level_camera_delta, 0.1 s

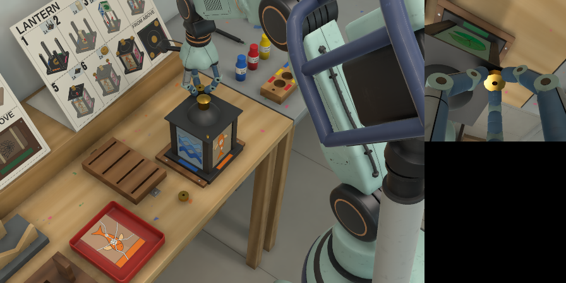R -28 928 1017, 0 100 0, 65 0 76, 20, tips 0 -18 146, 14 8 146, -17 9 146. Base. Camera 1099, 0 74 67, 100 0 0

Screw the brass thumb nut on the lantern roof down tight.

R501500499500555500485t500515493i480492489m518486488 B500500500
